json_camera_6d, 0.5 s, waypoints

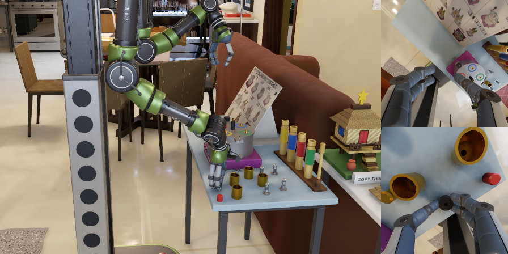R 99 201 1571, -3 95 31, -41 27 -87, 18, tips 0 -17 145, 12 19 146, -12 17 146. L 128 -275 1877, -2 94 34, 76 24 -61, 36, tips 0 27 145, 12 -26 147, -12 -26 147. Base. Camera 1501, 1 -94 -34
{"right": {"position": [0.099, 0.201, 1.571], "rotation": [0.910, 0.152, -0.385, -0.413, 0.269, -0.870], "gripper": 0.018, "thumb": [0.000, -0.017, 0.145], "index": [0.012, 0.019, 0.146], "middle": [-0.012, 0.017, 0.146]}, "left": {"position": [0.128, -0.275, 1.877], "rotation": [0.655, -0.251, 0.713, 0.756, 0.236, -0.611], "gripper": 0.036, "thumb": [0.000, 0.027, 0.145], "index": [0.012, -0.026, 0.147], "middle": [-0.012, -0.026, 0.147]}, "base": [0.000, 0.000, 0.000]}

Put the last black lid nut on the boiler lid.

{"right": {"position": [0.104, 0.158, 1.563], "rotation": [0.977, 0.087, -0.196, -0.213, 0.294, -0.932], "gripper": 0.003, "thumb": [0.000, -0.009, 0.142], "index": [0.012, 0.010, 0.143], "middle": [-0.012, 0.010, 0.144]}, "left": {"position": [0.128, -0.275, 1.877], "rotation": [0.655, -0.251, 0.713, 0.756, 0.236, -0.611], "gripper": 0.036, "thumb": [0.000, 0.027, 0.145], "index": [0.012, -0.026, 0.146], "middle": [-0.012, -0.027, 0.146]}, "base": [0.000, 0.000, 0.000]}
